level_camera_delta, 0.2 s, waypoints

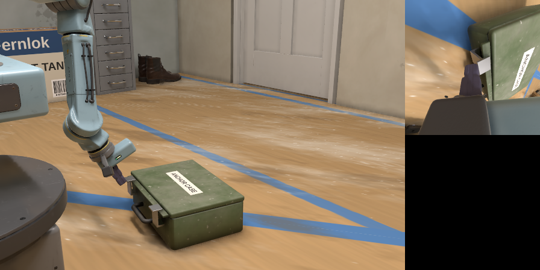R -229 460 1077, 40 89 21, 79 -45 41, 0. Camera 559, 0 30 95, 100 1 0

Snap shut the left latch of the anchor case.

R490466495494500511501
